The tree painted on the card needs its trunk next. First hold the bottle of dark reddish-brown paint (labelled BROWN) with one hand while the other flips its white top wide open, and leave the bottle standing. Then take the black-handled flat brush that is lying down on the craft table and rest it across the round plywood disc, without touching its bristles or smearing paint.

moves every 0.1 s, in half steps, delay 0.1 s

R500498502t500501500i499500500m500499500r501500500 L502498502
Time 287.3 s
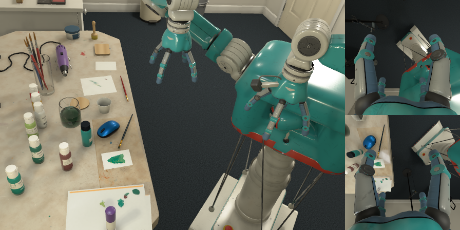C540 R511621442501600501586500448126t500427623i572500623m500572623r428500623e497594508 L574617392500600500415500553126t500573623i573500623m500427623r427500623e640576365

R485504494500496500500t500509500i491500500m500491500r509500500 L498500500504496503500
R462512480500492500500t500512500i488500500m500488500r512500500 L492504499509488505500
R440520465500488500500t500511500i489500500m500489500r511500500 L486508496515482506500
R422528456500484500500t500508499i490500499m500490499r510500499 L482510495519478507500
R412530451500480502500t500506500i489500500m500489500r510500500 L482510495519478509500
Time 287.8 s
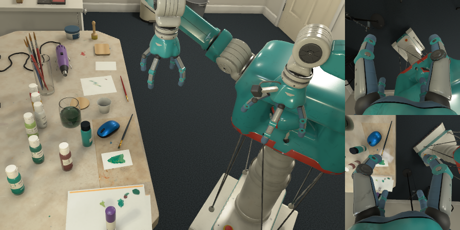C540 R502625436501600501589499455106t500440623i560500624m500560624r440500624e497594506 L571618391496600508410493544126t500573623i573500623m500427623r427500623e640578363

R408532450500480502500t500505500i489500500m500489500r511500500 L484510496519478509500
R410532450500480502500t500505500i488500500m500488500r512500500 L484512496519478509500
R410532450498480502500t500507500i489500500m500489500r511500500 L482512497519478509500
R410530450498480502500t500508500i489500500m500489500r511500500 L482510497519478509500
R412530451500480502500t500508500i489500500m500489500r511500500 L484510496519478509500
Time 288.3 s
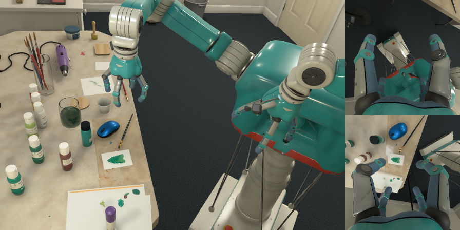C540 R476634422501600501596499472081t500449623i544500623m500544623r456500623e494592493 L566622390485596524404480521126t500573623i573500623m500427623r427500623e642583357

R412530449500480502500t500508500i495500500m500495500r505500500 L484510496519478509500
R412530449500480500500t500509500i495500500m500495500r505500500 L484512498519478509500
R414530453498482500500t500502500 L484510498519478509500
R416528453498482502500t500510498i482500495m500482495r518500495 L486510496519478507500
R425534457498484502500t500505500i499500500m500499500r502500500 L486510498517480507500
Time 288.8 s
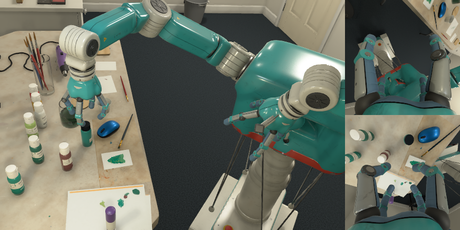C540 R452643408501600501599499490062t500459623i535500623m500535623r465500623e492595471 L561625389471588537405470496126t500573623i573500623m500427623r427500623e646588351

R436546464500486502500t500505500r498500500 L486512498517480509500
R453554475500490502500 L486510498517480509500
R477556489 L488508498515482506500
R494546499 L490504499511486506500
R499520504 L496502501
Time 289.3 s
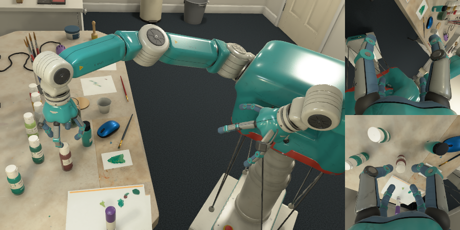C540 R440658401500600500600500499055t500465623i534500623m500534623r466500623e492608451 L557628389458580543409467474126t500573623i573500623m500427623r427500623e649592346

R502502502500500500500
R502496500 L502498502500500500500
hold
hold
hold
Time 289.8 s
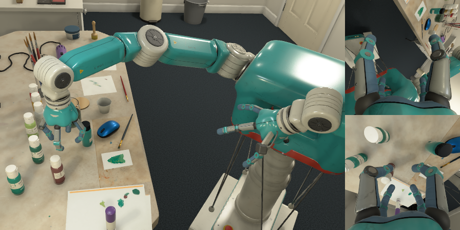C540 R440659401500600500600500499055t500465623i534500623m500534623r466500623e491609452 L557629389457579544410466472126t500573623i573500623m500427623r427500623e649593345

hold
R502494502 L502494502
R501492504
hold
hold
